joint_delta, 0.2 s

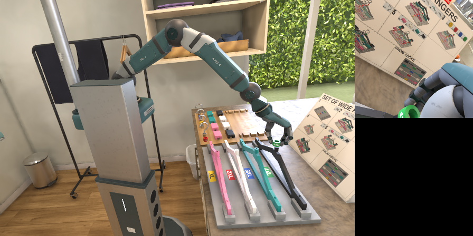R joints 94 52 85 8 -3, 24 -670 165, -3 2 -100, -3 -100 -2, 19, tips 16 28 124, 21 61 125, 4 63 125. Torso joints 852. Base. Camera -740 -528 603, 87 31 -39, 29 -95 -10

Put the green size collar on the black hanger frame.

R500505497499510485t500507498i500497499m500496498 B500500500
